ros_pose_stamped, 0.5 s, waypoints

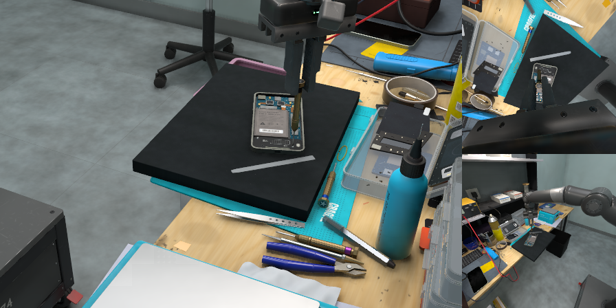R 840 34 131, -1 0 -100, -68 -74 0, 13. Camera 1056 -688 532, -32 76 -57, 91 42 4
pose: {position: {x: 0.8404, y: 0.0339, z: 0.1309}, orientation: {x: -0.932, y: 0.363, z: 0.003, w: 0.001}}
gripper: {position: 0.0129}

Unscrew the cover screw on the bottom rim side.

pose: {position: {x: 0.8407, y: 0.0344, z: 0.1296}, orientation: {x: -0.982, y: -0.188, z: 0.002, w: 0.002}}
gripper: {position: 0.0091}
